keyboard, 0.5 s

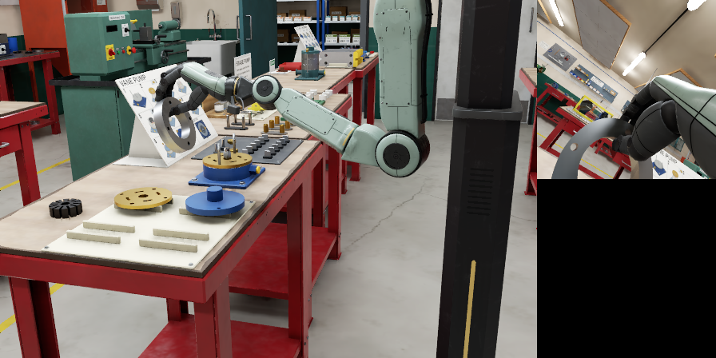R -260 243 1421, -80 55 24, -53 -84 14, 23, tips 20 28 150, 26 70 149, 5 70 147, -16 67 145. Base. Camera 490, -1 30 95, 100 2 0

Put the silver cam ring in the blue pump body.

> d56 r16 w72 i1 j2 x15
